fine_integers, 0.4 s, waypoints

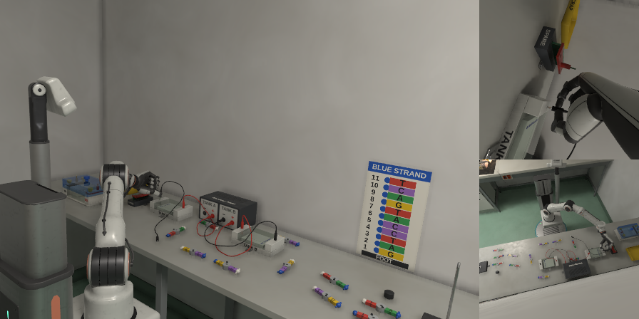R 755 517 88, 74 -51 -43, 58 82 2, 0, tips 25 54 154, 31 80 156, 9 64 89, -14 61 80, -31 59 73. Base. Camera -588 -926 720, 80 56 -21, 59 -81 7
75538,51666,8790,6281,19397,-3685,0,2466,5389,15397,3099,7965,15645,945,6409,8913,-1438,6117,7997,-3106,5919,7273,0,0,0

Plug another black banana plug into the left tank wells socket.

75251,51620,8452,6440,18687,-3205,0,2890,8231,13643,3207,5211,13684,946,6364,9014,-1455,6109,7926,-3098,5886,7215,2,2,1
